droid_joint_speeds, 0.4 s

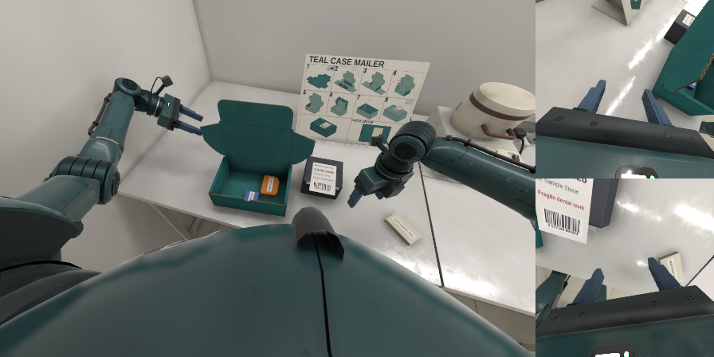R joints 60 48 -75 108 70 -89 30, 419 -200 870, -1 1 -100, 46 -89 -1, 78. L joints 46 32 -6 45 76 -90 -85, 597 345 898, 29 -71 -64, -93 -37 -1, 65. Torso joints 421. Base. Head 11 54. Camera 101 13 1339, 58 11 -81, 18 -98 0

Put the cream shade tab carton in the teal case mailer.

[-0.20, 0.60, 0.03, -0.12, 0.08, 0.38, -1.03, 0.29, 0.00, 0.00, 0.00, 0.00, 0.00, 0.00, 0.00, 0.41, 0.000, 0.000, 0.000, 0.000, 0.00, 0.00]
